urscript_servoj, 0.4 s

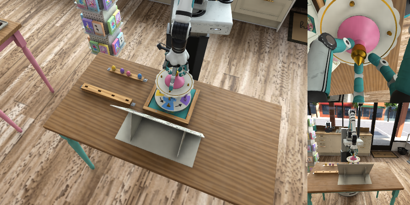R joints 9 11 128 0 41 -109, 454 -60 240, 0 0 -100, -18 98 0, 36, tips 0 -26 146, 112 -36 130, 15 21 147, -15 21 147, -113 -37 129. Torso joints 818. Base. Camera 1189 -73 1061, -55 -7 -83, -13 99 -1
servoj([0.1537, 0.1939, 2.2406, 0.0005, 0.7084, -1.9091])
rq_move(197)
set_thumb([0.000, -0.026, 0.146])
set_index([0.112, -0.036, 0.130])
set_middle([0.015, 0.021, 0.147])
set_ring([-0.015, 0.021, 0.147])
set_little([-0.113, -0.037, 0.129])
set_torso([0.818])
set_base([0.000, 0.000, 0.0000])

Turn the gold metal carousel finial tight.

servoj([0.1522, 0.1948, 2.2403, -0.0050, 0.7085, -2.7105])
rq_move(206)
set_thumb([0.000, -0.022, 0.146])
set_middle([0.013, 0.018, 0.147])
set_ring([-0.012, 0.018, 0.147])
